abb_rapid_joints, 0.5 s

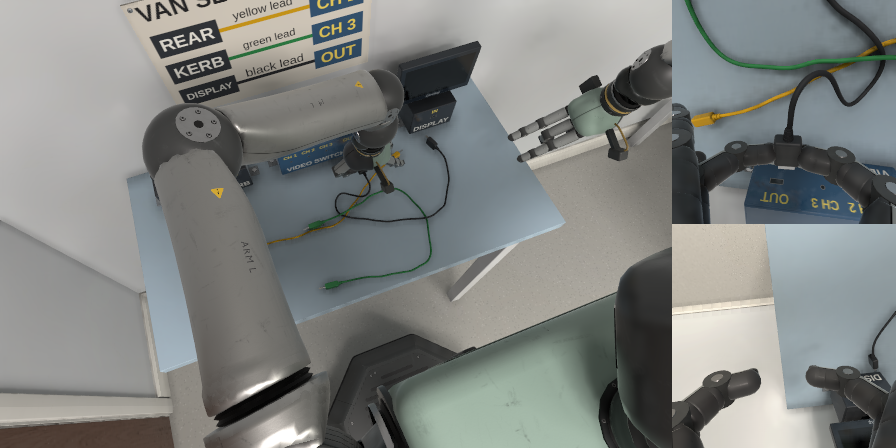R joints 120 83 -122 124 -72 -6 41, 452 -397 134, 26 6 -96, 1 100 6, 34, tips 0 -27 129, 23 101 131, 0 24 131, -23 101 130. L joints 97 7 -114 89 -63 -7 85, 570 -19 60, 25 -4 -97, -3 100 -5, 15, tips 0 20 128, 23 -85 142, 0 -13 131, -23 -77 145. Torso joints 718. Base. Camera 138 181 824, 39 -12 -91, -35 -94 -3
T_ROB_R: MoveAbsJ [120.3,82.7,-122.3,124.4,-72.5,-5.6,41.1], vmax, fine, tool0;
T_ROB_R: g_MoveTo 34.0;
T_ROB_R: Set_thumb [0.0,-27.2,129.1];
T_ROB_R: Set_index [23.0,101.2,130.5];
T_ROB_R: Set_middle [0.0,24.5,130.8];
T_ROB_R: Set_ring [-23.0,101.4,130.3];
T_ROB_L: MoveAbsJ [97.5,6.6,-113.6,89.3,-63.1,-6.8,84.9], vmax, fine, tool0;
T_ROB_L: g_MoveTo 15.3;
T_ROB_L: Set_thumb [0.0,19.8,128.0];
T_ROB_L: Set_index [23.0,-85.2,142.4];
T_ROB_L: Set_middle [0.0,-13.2,130.6];
T_ROB_L: Set_ring [-23.0,-76.8,145.0];
Set_torso [718.4];
Set_base [0.0,0.0,0.0];

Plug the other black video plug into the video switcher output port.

T_ROB_R: MoveAbsJ [120.3,82.7,-122.3,124.4,-72.5,-5.6,41.0], vmax, fine, tool0;
T_ROB_R: g_MoveTo 33.7;
T_ROB_R: Set_thumb [0.0,-27.3,129.3];
T_ROB_R: Set_index [23.0,103.0,128.7];
T_ROB_R: Set_middle [0.0,24.7,130.5];
T_ROB_R: Set_ring [-23.0,103.0,128.8];
T_ROB_L: MoveAbsJ [95.4,6.8,-115.0,86.1,-60.5,-7.0,80.2], vmax, fine, tool0;
T_ROB_L: g_MoveTo 0.4;
T_ROB_L: Set_thumb [0.0,9.6,123.0];
T_ROB_L: Set_index [23.0,-87.2,141.0];
T_ROB_L: Set_middle [0.0,2.7,121.0];
T_ROB_L: Set_ring [-23.0,-74.4,146.4];
Set_base [0.2,0.1,0.0];
